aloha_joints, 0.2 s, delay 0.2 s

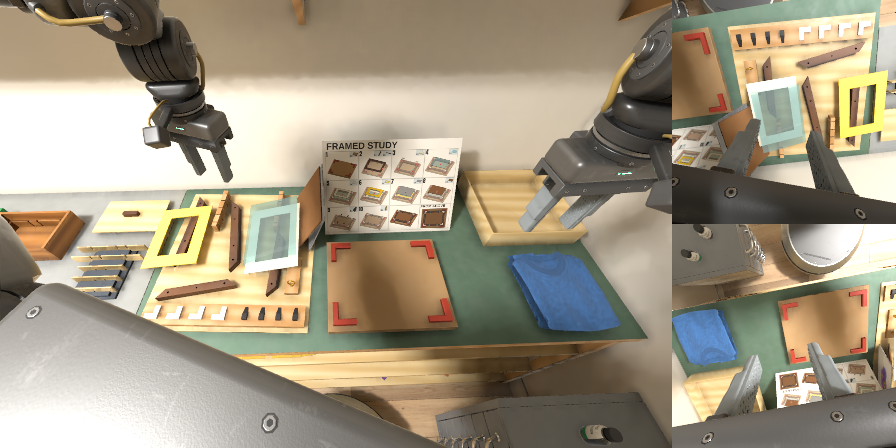R joints 133 24 -113 117 -68 32 157, 449 -171 462, 0 0 -100, -42 91 0, 50. L joints 136 54 -128 123 -77 22 154, 424 384 406, 0 0 -100, -2 100 0, 50. Torso joints 835. Base. Head 20 52. Camera 120 25 764, 58 21 -79, 34 -94 0
[2.377, 0.936, -2.238, 2.146, -1.346, 0.385, 2.685, 0.46, 2.313, 0.418, -1.978, 2.041, -1.189, 0.566, 2.732, 0.46, 0.835, 0.000, 0.000, 0.000, 0.348, 0.907]

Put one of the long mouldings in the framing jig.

[2.165, 0.980, -2.307, 2.011, -1.238, 0.195, 2.665, 0.46, 2.314, 0.419, -1.978, 2.043, -1.189, 0.565, 2.732, 0.46, 0.835, 0.000, 0.000, 0.000, 0.347, 0.907]
